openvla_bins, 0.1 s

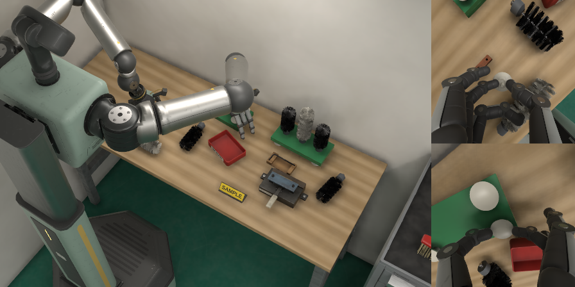R 80 -91 2108, 2 59 81, 54 67 -51, 31, tips 0 -26 129, 23 78 145, 0 22 131, -23 77 145. L -224 -101 2070, 33 51 79, 10 82 -56, 11, tips 0 14 144, 23 -31 146, 0 -15 144, -23 22 97. Base. Camera 1696, -3 -58 -81

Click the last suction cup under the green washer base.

128 128 128 128 128 128 32 128 128 128 128 128 128 128 128 128 128 128 128 128 128 128 128 128 128 0 128 128 128 128 128 128 128 128 128 128 128 128 128 128 128
